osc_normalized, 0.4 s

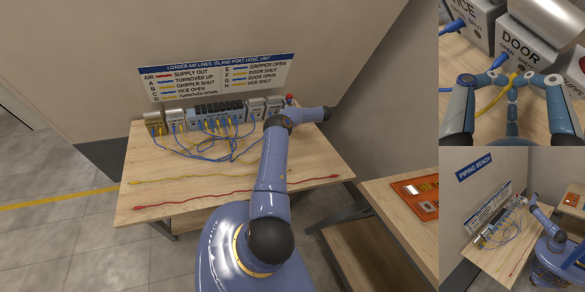R 656 -353 60, 72 33 -61, 28 -94 -18, 10, tips 0 -14 132, 10 5 131, -11 7 132. Base. Head -12 52. Camera 14 135 710, 60 -13 -79, -21 -98 0

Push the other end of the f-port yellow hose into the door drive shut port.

[0.058, -0.003, 0.000, 0.000, 0.000, 0.000, 1.00, 0.000, 0.009, -0.012, -0.009, -0.003, -0.004, 0.013, -0.009, -0.016, 0.000, 0.000, 0.000, 0.000, 0.000]
